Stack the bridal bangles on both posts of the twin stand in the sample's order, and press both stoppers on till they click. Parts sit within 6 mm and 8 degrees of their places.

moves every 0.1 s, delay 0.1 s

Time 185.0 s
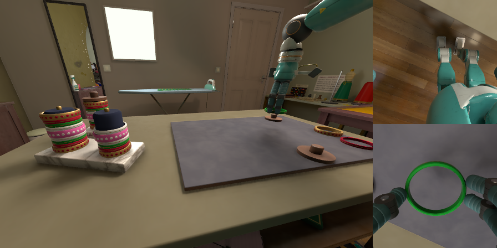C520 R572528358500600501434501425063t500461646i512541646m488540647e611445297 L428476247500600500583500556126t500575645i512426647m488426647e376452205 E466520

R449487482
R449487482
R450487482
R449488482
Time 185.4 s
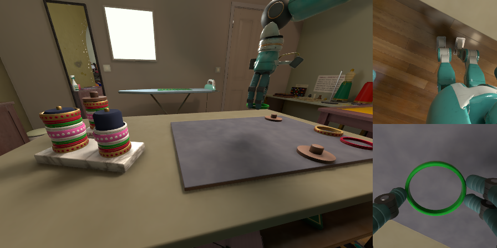C520 R551522350500600501435501424063t500461646i512541646m488540647e608449303 L428476247500600500583500556126t500575645i512426647m488426647e376452205 E466520

R449489482e481514524
R449489482499500500500e477511525
R449489482e471511527
R449490482e469513527
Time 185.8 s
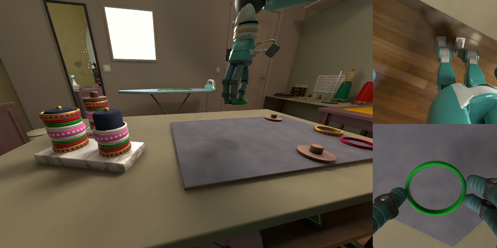C520 R528516343501600501435501424063t500461646i512541646m488540647e598454314 L428476247500600500583500556126t500575645i512426647m488426647e376452205 E466520

R449490482499500501500
R449490482
R449492482499500500500
R448492483
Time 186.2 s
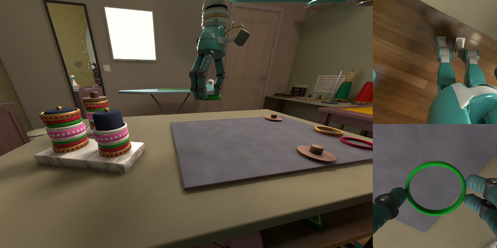C520 R506512335500600500435500424063t500461646i512541646m488540647e581460324 L428476247500600500583500556126t500575645i512426647m488426647e376452205 E466520

R448493483
R448494482
R448495482
R448497482
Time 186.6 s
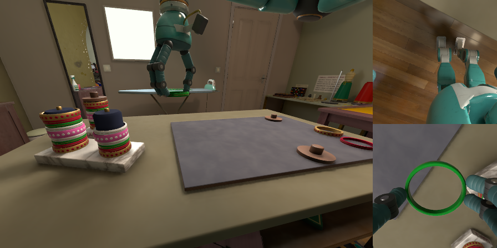C520 R483509327500600500435500424063t500461646i512541646m488540647e558462330 L428476247500600500583500556126t500575645i512426647m488426647e376452205 E466520

R448499482e447499501
R448501482
R450504483499500501500
R457506485
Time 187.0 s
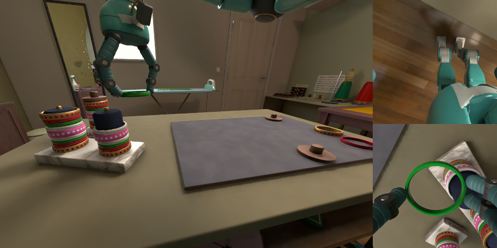C520 R461510319500600500435500424063t500461646i512541646m488540647e535463330 L428475247500600500583500556126t500575645i512426647m488426647e376452205 E466520

R468508489
R481507494
R492503498
R499500500
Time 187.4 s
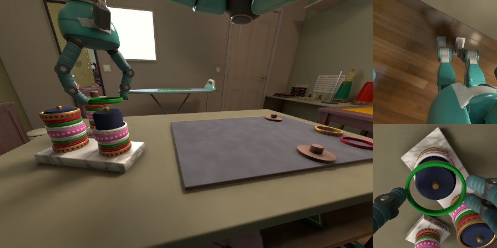C520 R452512316500600500435500424063t500461646i512541646m488540647e526464327 L428475247500600500583500556126t500575645i512426647m488426647e376452205 E466520

hold
hold
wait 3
R501501500
hold
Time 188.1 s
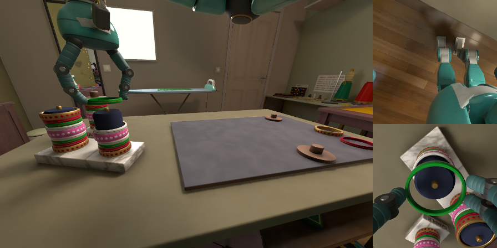C520 R452512316500600500435500424063t500461646i512541646m488540647e526464327 L428475247500600500583500556126t500575645i512426647m488426647e376452205 E466520

hold
hold
R499505501
R499510501
R499512501
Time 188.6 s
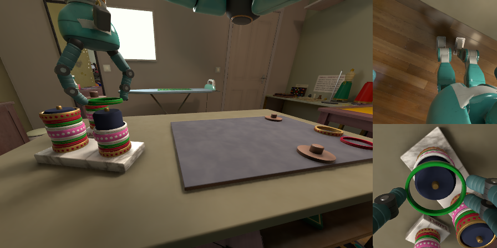C520 R452514316500600500435500424063t500461646i512541646m488540647e526465328 L428475247500600500583500556126t500575645i512426647m488426647e376452205 E466520

R500512501
R500516500
R500519500
R500519500
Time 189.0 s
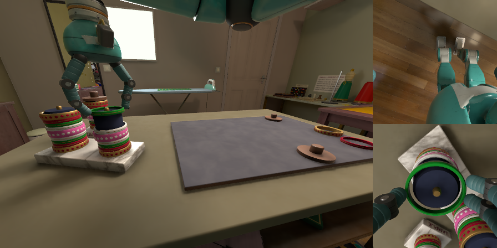C520 R452520316500600500435500424063t500461646i512541646m488540647e526469328 L428475247500600500583500556126t500575645i512426647m488426647e376452205 E466520

R500516500
R500509500
R500503500
hold
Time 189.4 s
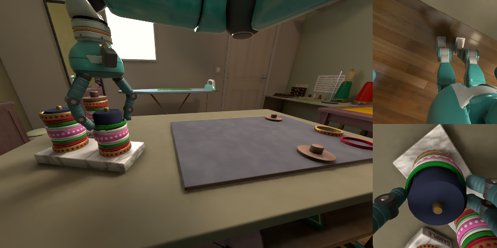C520 R452525316500600500435500424063t500461646i512541646m488540647e527471328 L428475247500600500583500556126t500575645i512426647m488426647e376452205 E466520

hold
Rt500501500m500499500
Rt500499500m500499500
Rt500498500i500502500m500502500
Rt500497500i500503500m500503500
Rm500503500
Rt500497500i500501500
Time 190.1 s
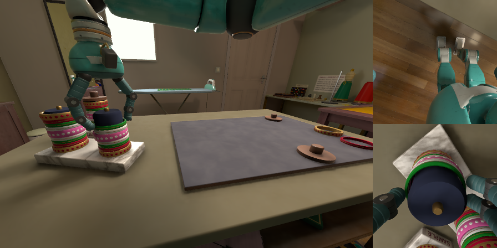C520 R452525316500600500435500424067t500458646i512543646m488542647e527471328 L428475247500600500583500556126t500575645i512426647m488426647e376452205 E466520

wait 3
R500499500
hold
R500498500
R500493500
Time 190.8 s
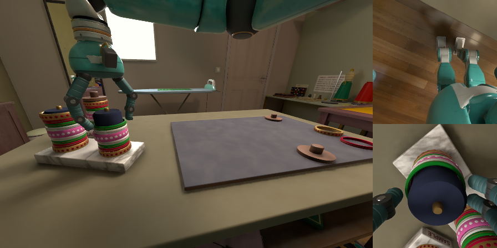C520 R452525316500600500435499424069t500456646i512543646m488543647e527471328 L428475247500600500583500556126t500575645i512426647m488426647e376452205 E466520

R500484500
R503471500
R508457500
R519454501
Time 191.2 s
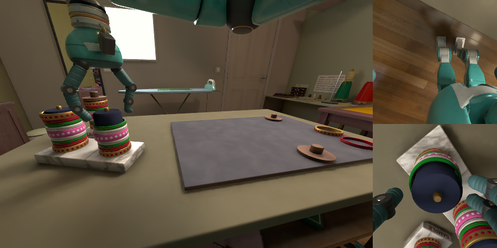C520 R452516317499600500435500424069t500456646i512543646m488543647e528465328 L428475247500600500583500556126t500575645i512426647m488426647e376452205 E466520

R534461502
R546473503500500499500
R553485504
R556495504
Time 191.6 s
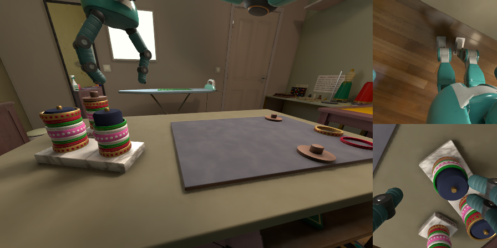C520 R468501318500600500435500424069t500456646i512543646m488543647e544458330 L428475247500600500583500556126t500575645i512426647m488426647e376452205 E466520

R556502504
R556506504
R556509504500500499500
R555510504
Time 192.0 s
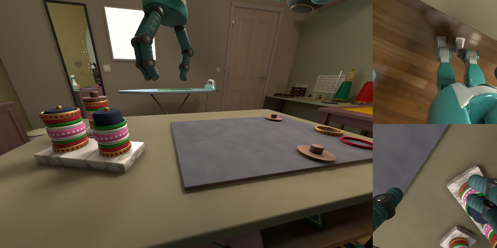C520 R492502320500600500434500424069t500456646i512543646m488543647e569458328 L428475247500600500583500556126t500575645i512426647m488426647e376452205 E466520

R555512504
R554513504500500500500
R554514504
R554515504
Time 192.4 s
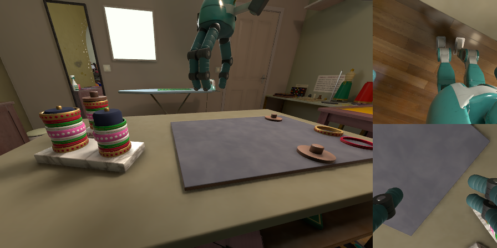C520 R516507321499600500435500424069t500456646i512543646m488543647e595454316 L428475247500600500583500556126t500575645i512426647m488426647e376452205 E466520

R554516505
R553516505501500500500
R553515505
R554515504e523476452
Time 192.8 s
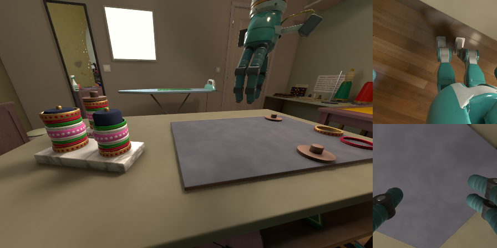C520 R540514323499600500435500424070t500456646i512543646m488543647e611443295 L428475247500600500583500556126t500575645i512426647m488426647e376452205 E466520

R554516505
R553516505
R554516505501500499500
R554516506
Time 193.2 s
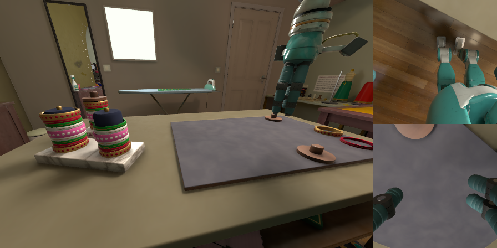C520 R563521325499600500435499424070t500456646i512543646m488543647e617435277 L428476247500600500583500556126t500575645i512426647m488426647e376452205 E466520

R554516505
R554515505e504495481
R554515505e504499485
R554514505e503500489
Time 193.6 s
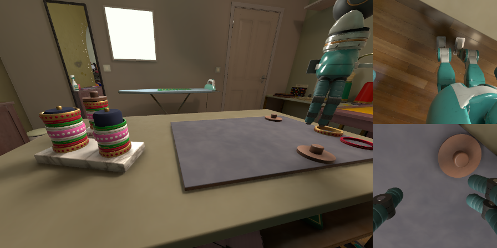C520 R587528327500600500435500424070t500456646i512543646m488543647e618432269 L428475247500600500583500556126t500575645i512426647m488426647e376452205 E466520

R555514505501501499500e503501493
R555512505e503503496
R554511505e503506499
R546509504
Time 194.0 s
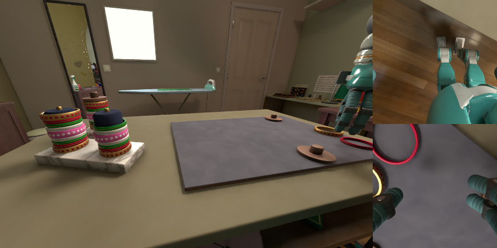C520 R610534329500600500434500425070t500456646i512543646m488543647e620434267 L428476247500600500583500556126t500575645i512426647m488426647e376453205 E466520

R535506503
R522503502
R509501501
hold
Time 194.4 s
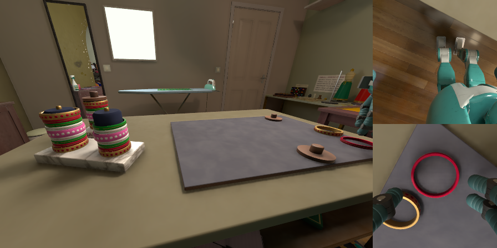C520 R624536330500600500434500425070t500456646i512543646m488543647e620435268 L428475247500600500583500556126t500575645i512426647m488426647e376452205 E466520

hold
hold
R498507499
R497515498
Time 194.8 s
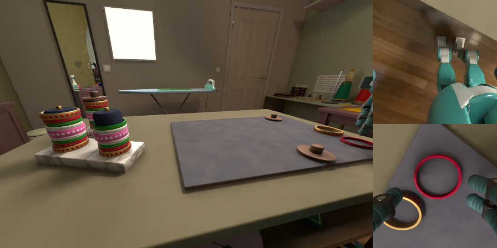C520 R624537330500600500434500425070t500456646i512543646m488543647e620435268 L428475247500600500583500556126t500575645i512426647m488426647e376452205 E466520

R498519499
R500518500
R500515500
R500510500
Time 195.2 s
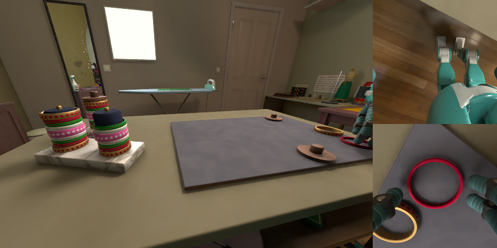C520 R623544330500600500434500424070t500456646i512543646m488543647e620437272 L428475247500600500583500556126t500575645i512426647m488426647e376452205 E466520

R500505500
hold
hold
Rt500505500i500495501m500495500
Ri500495500
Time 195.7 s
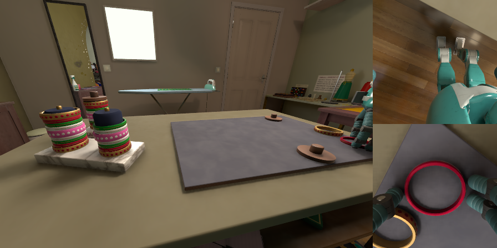C520 R623546330500600500434500425069t500457646i512543646m488543647e620437273 L428475247500600500583500556126t500575645i512426647m488426647e376452205 E466520

hold
Rt500505500i500495500m500495500
Rt500500499i500495500m500499500
Ri500495500
Rt500499500
Ri500495500
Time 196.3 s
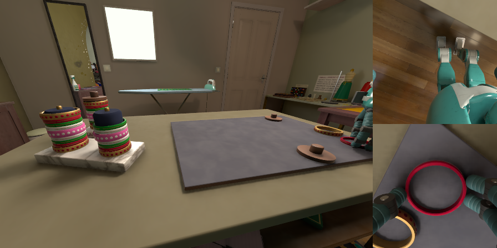C520 R623546330500600500434500425063t500460645i512541646m488539647e620437273 L428475247500600500583500556126t500575645i512426647m488426647e376452205 E466520

hold
Ri500495500
hold
Rt500502500i500498500m500498500
hold
hold
R501500500
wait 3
R500499500
R500498500
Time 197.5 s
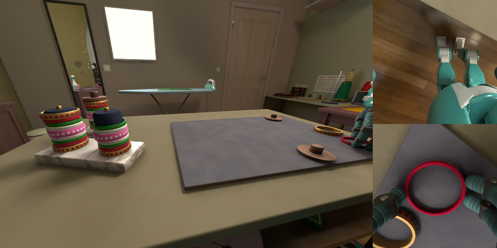C520 R623546330500600500434500425062t500460646i512540646m488539647e620437273 L428475247500600500583500556126t500575645i512426647m488426647e376452205 E466520

R496494500
R489489499e501497492
R476486498e501495491
R462483497
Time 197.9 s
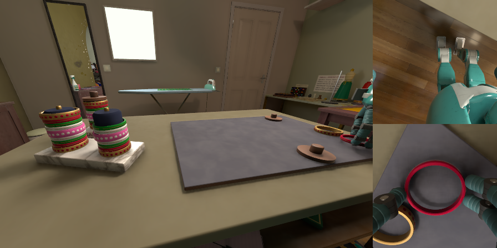C520 R620543329500600500434500425062t500460646i512540646m488539647e620436270 L428475247500600500583500556126t500575645i512426647m488426647e376452205 E466520

R452482496
R448483495
R447483495499500501500e498497501
R447484495e499501505
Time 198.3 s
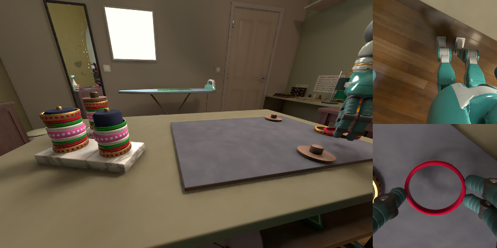C520 R599535328501600501434501425062t500460646i512540646m488539647e619432269 L428476247500600500583500556126t500575645i512426647m488426647e376452205 E466520

R447485495e498503510
R447486495e498505515
R446486496e497507520
R447486495499500500500e496510525
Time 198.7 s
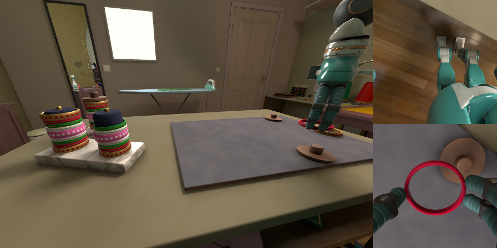C520 R576528326500600501434501425062t500460646i512540646m488539647e618434275 L428476247500600500583500556126t500575645i512426647m488426647e376452205 E466520

R447487495
R447487496
R447487495
R447488495499499501500
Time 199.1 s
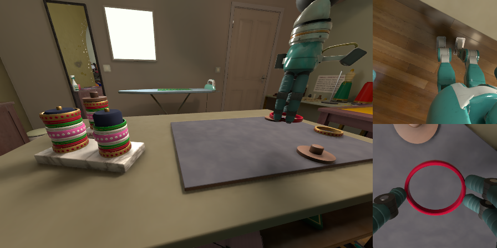C520 R553523324501600501434501425062t500460646i512540646m488539647e614441290 L428476247500600500583500556126t500575645i512426647m488426647e376452205 E466520

R446488496
R446489496
R446489496
R446489496e457523543
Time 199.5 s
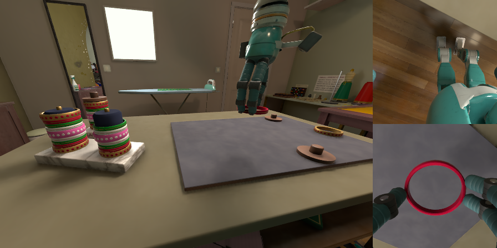C520 R529517322500600500435500424062t500460646i512540646m488539647e601453310 L428476247500600500583500556126t500575645i512426647m488426647e376452205 E466520

R446490496e449519539
R446491496e445516534
R446491496499500500500e444513528
R446492496e443509522
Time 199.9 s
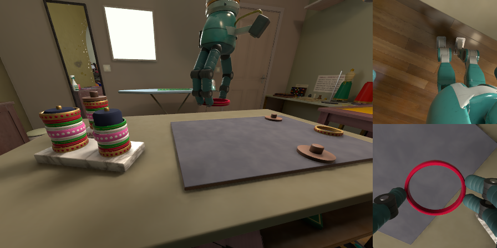C520 R506513320500600501435500424062t500460646i512540646m488539647e578460326 L428475247500600500583500556126t500575645i512426647m488426647e376452205 E466520

R445493495
R445495495
R445495496
R446497496
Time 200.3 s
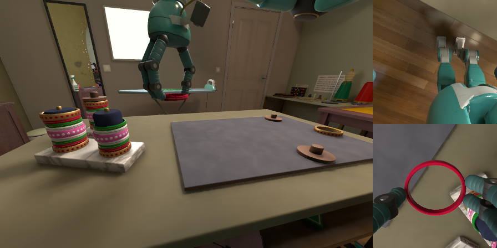C520 R482510318501600500435500424062t500460646i512540646m488539647e553462331 L428476247500600500583500556126t500575645i512426647m488426647e376452205 E466520

R446500496
R447504496
R454506497500500501500
R466507498
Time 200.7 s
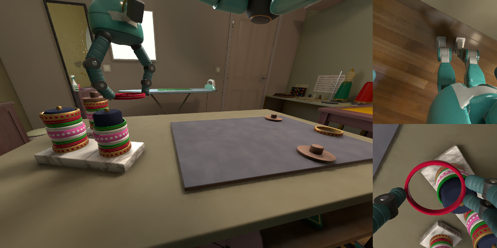C520 R459510316501600500435501424062t500460646i512540646m488539647e530464329 L428476247500600500583500556126t500575645i512426647m488426647e376452205 E466520

R480506499
R492503499
R498501500
hold
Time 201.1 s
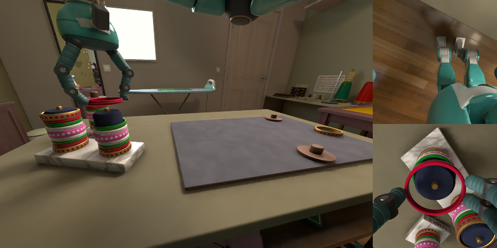C520 R452512316500600500435500424062t500460646i512540646m488539647e526464327 L428476247500600500583500556126t500575645i512426647m488426647e376452205 E466520

hold
R500506502
R499511503
R499515502
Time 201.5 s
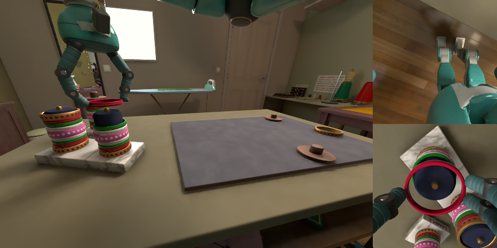C520 R451515317500600500435500424062t500460646i512540646m488539647e526466327 L428476247500600500583500556126t500575645i512426647m488426647e376452205 E466520

R500516501
R500519500
R500520500
R500513500
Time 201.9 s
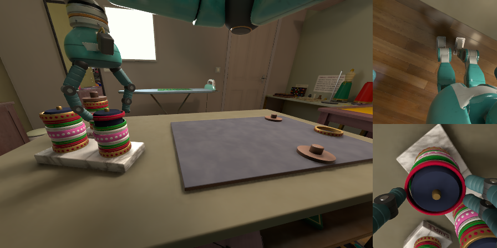C520 R451523317500600500435500424062t500460646i512540646m488539647e526470328 L428476247500600500583500556126t500575645i512426647m488426647e376452205 E466520

R500504500
hold
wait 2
Rt500501500i500499500m500499500
Rt500499500i500501500m500501500
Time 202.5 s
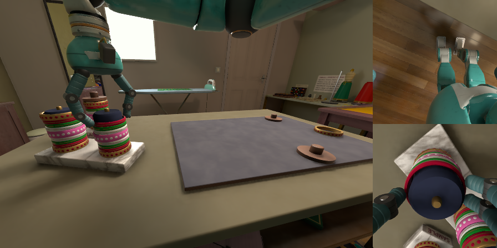C520 R451524317500600500435500424062t500460646i512540647m488539647e526470328 L428476247500600500583500556126t500575645i512426647m488426647e376452205 E466520

Rt500497500i500502500m500503500
Rt500496500i500504500m500504500
Rt500496500i500504500m500504500
Rt500497500m500503500
Rm500502500
hold
R500499500
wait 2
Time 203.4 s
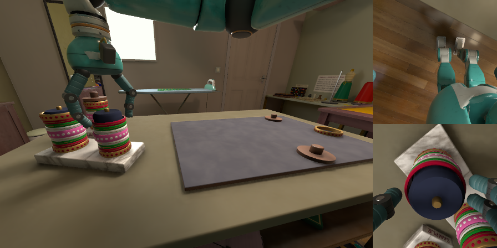C520 R451524317500600500435500424071t500455646i512544647m488544647e526470328 L428476247500600500583500556126t500575645i512426647m488426647e376452205 E466520

R500497500
R500488500
R502477500
R509465502
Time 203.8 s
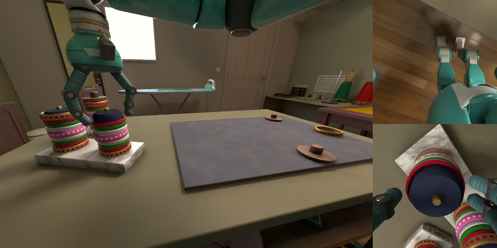C520 R451520317500600500435500424072t500455646i512544647m488544647e526468328 L428476247500600500583500556126t500575645i512426647m488426647e376452205 E466520

R519458503
R533462506
R545472508
R552483510
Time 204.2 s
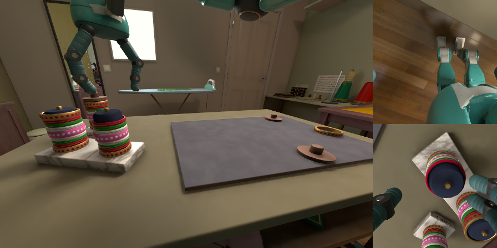C520 R462504319500600500434500424072t500455646i512544647m488544647e538460330 L428476247500600500583500556126t500575645i512426647m488426647e376452205 E466520

R555491510
R555497510
R555501510e557494494
R555504511500500499500
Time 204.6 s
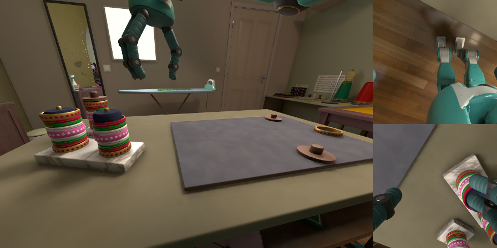C520 R485501323499600500434500424072t500455646i512544647m488544647e563458329 L428476247500600500583500556126t500575645i512426647m488426647e376452205 E466520

R555506511
R555508510
R554510510
R553510511501500500500
